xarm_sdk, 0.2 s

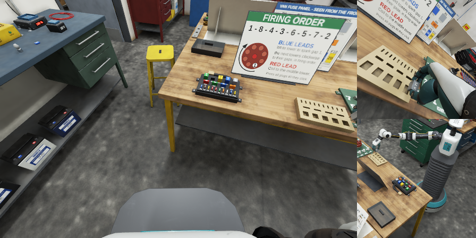R 437 -747 87, 0 0 -100, 93 -36 0, 24, tips 15 27 124, 24 65 126, 6 66 125, -10 43 56, -22 42 51. Base. Camera 101 -8 531, 59 0 -81, -1 -100 0
arm.set_servo_cartesian([436.6, -746.8, 87.2, 180.0, 0.0, 69.0])
arm.set_gripper_position(208)
arm.move_thumb(14.9, 27.4, 124.1)
arm.move_index(24.2, 65.5, 125.7)
arm.move_middle(6.2, 66.4, 124.7)
arm.move_ring(-10.1, 43.3, 55.8)
arm.move_little(-21.8, 41.7, 51.1)
base.move(0.0, 0.0, 0.0)

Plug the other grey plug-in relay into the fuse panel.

arm.set_servo_cartesian([455.1, -712.0, 101.7, 180.0, -0.1, 69.1])
arm.set_gripper_position(80)
arm.move_thumb(16.2, 39.4, 121.3)
arm.move_index(23.1, 58.0, 123.7)
arm.move_middle(6.0, 61.5, 123.1)
arm.move_ring(-10.4, 42.8, 55.8)
arm.move_little(-21.1, 40.9, 51.9)
base.move(0.1, 0.0, 0.0)
